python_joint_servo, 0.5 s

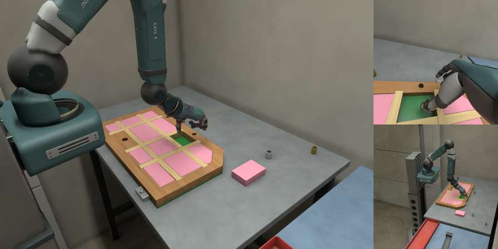R joints 10 39 144 -45 34, 467 -40 76, 23 30 -93, 80 -60 1, 51, tips 16 1 125, 15 92 125, 7 43 74. Torso joints 745. Base. Camera -65 -625 524, 58 66 -48, 74 -67 -5
arm.servo_j([0.174, 0.685, 2.505, -0.793, 0.595])
arm.gripper.move(0.051)
arm.move_thumb(0.016, 0.001, 0.125)
arm.move_index(0.015, 0.092, 0.125)
arm.move_middle(0.007, 0.043, 0.074)
torso.move(0.745)
base.move(0.000, 0.000, 0.000)

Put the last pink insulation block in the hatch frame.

arm.servo_j([0.517, 0.741, 2.402, -0.802, 0.731])
arm.gripper.move(0.052)
